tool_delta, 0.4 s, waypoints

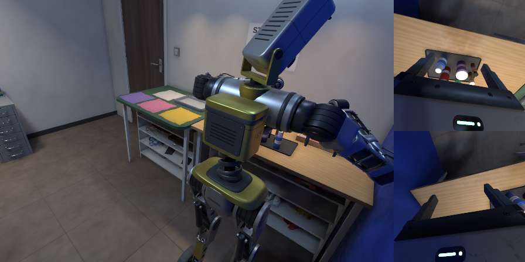R 606 468 777, 0 100 0, -75 0 66, 110. L 430 443 1019, 0 100 0, -75 0 66, 110. Base. Camera 1451, 3 47 88, 100 -6 0

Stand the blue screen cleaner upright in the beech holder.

R500500500500500500500 L500501500500500500500 B613508578
